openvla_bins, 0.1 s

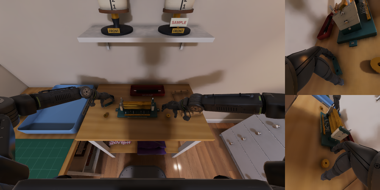R 173 118 618, 0 66 75, -82 -44 38, 74, tips 13 -4 105, 20 83 105, 5 83 105, -8 34 55, -18 33 50. L -257 61 709, 0 66 75, -77 48 -42, 74, tips 12 4 105, 19 -83 105, 5 -82 105, -8 -34 56, -18 -33 50. Base. Head 0 49. Camera 587, 0 -66 -75

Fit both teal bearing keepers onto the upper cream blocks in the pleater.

128 128 128 128 128 128 235 128 128 128 128 128 128 128 128 128 128 128 128 128 128 128 128 128 128 128 128 128 226 128 126 128 128 131 128 128 130 128 128 128 128 128 128 128 128 128 128 128 128
